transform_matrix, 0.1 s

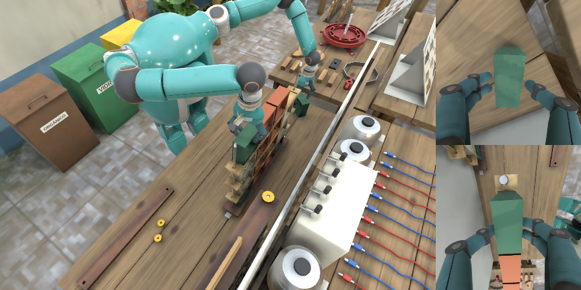R 526 -104 441, -3 8 -100, -98 -22 1, 38, tips 0 -28 145, 12 28 146, -12 28 146. L 376 520 98, 6 -6 -100, 43 90 -3, 56, tips 0 37 145, 12 -36 146, -12 -36 146. Base. Camera 839 -498 1049, -46 40 -80, 68 73 -3
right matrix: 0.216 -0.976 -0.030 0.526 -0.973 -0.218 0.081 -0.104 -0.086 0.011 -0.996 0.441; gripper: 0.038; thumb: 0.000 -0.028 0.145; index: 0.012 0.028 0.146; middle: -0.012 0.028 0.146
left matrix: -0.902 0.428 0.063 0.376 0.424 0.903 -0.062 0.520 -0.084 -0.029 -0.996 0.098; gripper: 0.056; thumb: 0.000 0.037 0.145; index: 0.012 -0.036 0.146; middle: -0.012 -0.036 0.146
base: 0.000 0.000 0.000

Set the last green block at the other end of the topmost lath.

right matrix: 0.215 -0.976 -0.029 0.526 -0.973 -0.217 0.079 -0.104 -0.084 0.011 -0.996 0.440; gripper: 0.024; thumb: 0.000 -0.022 0.144; index: 0.012 0.023 0.145; middle: -0.012 0.023 0.145
left matrix: -0.902 0.428 0.063 0.376 0.424 0.903 -0.062 0.520 -0.084 -0.029 -0.996 0.097; gripper: 0.039; thumb: 0.000 0.025 0.145; index: 0.012 -0.024 0.146; middle: -0.012 -0.024 0.146
